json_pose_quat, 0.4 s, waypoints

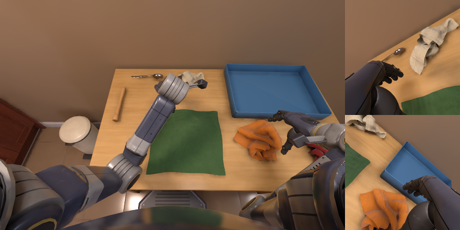R 304 -362 1036, 0 0 -100, 100 0 0, 96, tips 15 -12 123, 21 106 124, 4 106 125, -13 107 122, -28 104 102. L 484 10 986, 0 0 -100, -97 -25 0, 90, tips 15 5 125, 21 -99 126, 4 -100 125, -12 -101 122, -28 -99 105. Base. Head 0 60. Camera 99 -1 1522, 50 0 -87, 0 -100 0
{"right": {"position": [0.304, -0.362, 1.036], "rotation": [0.001, -0.707, -0.707, 0.000], "gripper": 0.096, "thumb": [0.015, -0.012, 0.123], "index": [0.021, 0.106, 0.124], "middle": [0.004, 0.106, 0.125], "ring": [-0.013, 0.107, 0.122], "little": [-0.028, 0.104, 0.102]}, "left": {"position": [0.484, 0.010, 0.986], "rotation": [0.001, 0.791, -0.612, -0.002], "gripper": 0.090, "thumb": [0.015, 0.005, 0.125], "index": [0.021, -0.099, 0.126], "middle": [0.004, -0.100, 0.125], "ring": [-0.012, -0.101, 0.122], "little": [-0.028, -0.099, 0.105]}, "base": [0.000, 0.000, 0.000], "head": [0.000, 1.045]}

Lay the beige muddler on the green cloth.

{"left": {"position": [0.495, 0.065, 0.976], "rotation": [0.002, 0.865, -0.502, -0.002], "gripper": 0.077, "thumb": [0.015, 0.002, 0.125], "index": [0.021, -0.096, 0.126], "middle": [0.004, -0.098, 0.125], "ring": [-0.012, -0.096, 0.122], "little": [-0.028, -0.097, 0.106]}}
